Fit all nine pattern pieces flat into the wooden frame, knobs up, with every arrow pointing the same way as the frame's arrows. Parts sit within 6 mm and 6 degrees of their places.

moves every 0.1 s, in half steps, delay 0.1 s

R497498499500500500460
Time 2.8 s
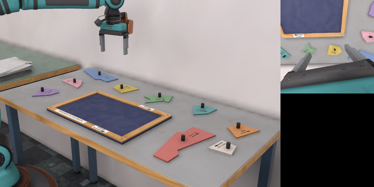C520 R470589619500600500413500549110

R497500503500498500460
R495502508500494500460
R487512528500484500460
R479524553500472500468
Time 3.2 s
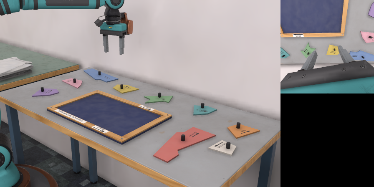C520 R470590620500600500412500548059

R471538577500462500500
R467548594500456500500
R463552601502454499500
R462552604502454499500
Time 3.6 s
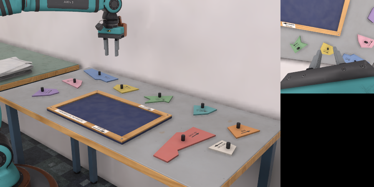C520 R466596632500600499404500528038

R460554605502456499500
R463554606500456500500
R463554606500454500500
R463554606501454502500
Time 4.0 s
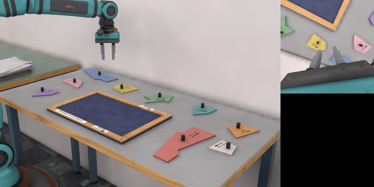C520 R460606649500600499400500503038

R463554606503454501500
R463556606503454501500
R463554606502454499500
R463554606502454499500
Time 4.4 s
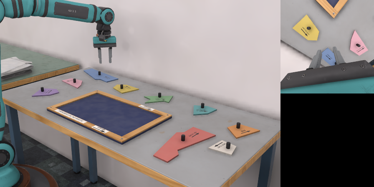C520 R454615667500600500403500477038

R463554606502456499500
R463554606501456502500
R461554606501454502500
R463556606500454500500
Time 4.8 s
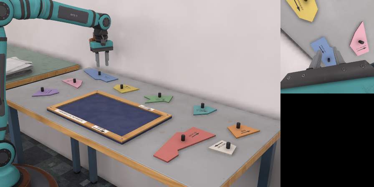C520 R448624684500600499412500453038

R464550599502456499500
R468540587502458499500
R475526565503466501500
R483514540501476502500
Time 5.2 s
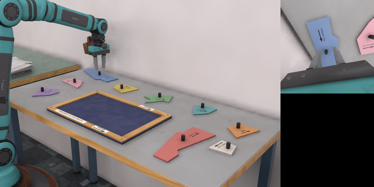C520 R443632700500600499426500432038

R492504520
hold
hold
hold
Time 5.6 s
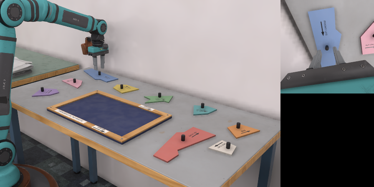C520 R442634704500600500432499427038

hold
hold
hold
R497496497
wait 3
R499500498
R499508498
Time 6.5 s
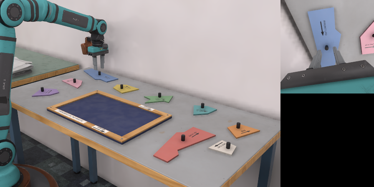C520 R441634704499600500432499427038

R499520498
R500534500
R500542500
R500534500
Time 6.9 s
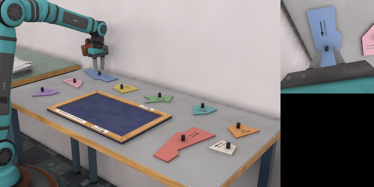C520 R442637704499600500432499427038

R499522498
hold
hold
hold
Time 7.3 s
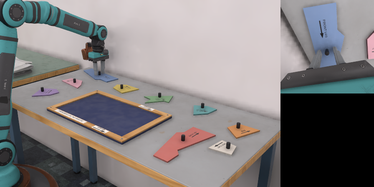C520 R442642704499600500432499427038

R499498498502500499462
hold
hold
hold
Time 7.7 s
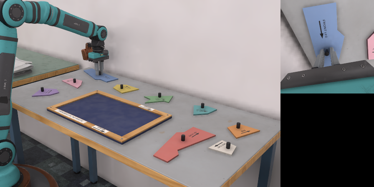C520 R442642704500600500432500427013

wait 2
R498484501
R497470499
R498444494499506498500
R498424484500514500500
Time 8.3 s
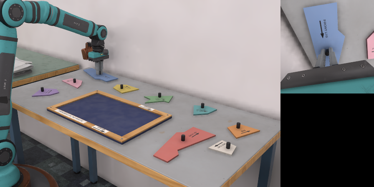C520 R442640704500600500432500427013

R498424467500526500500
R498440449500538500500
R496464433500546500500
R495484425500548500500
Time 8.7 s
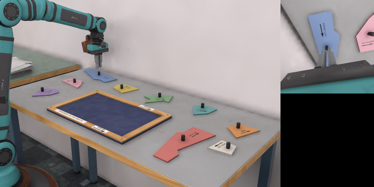C520 R442629700500600500423500436000

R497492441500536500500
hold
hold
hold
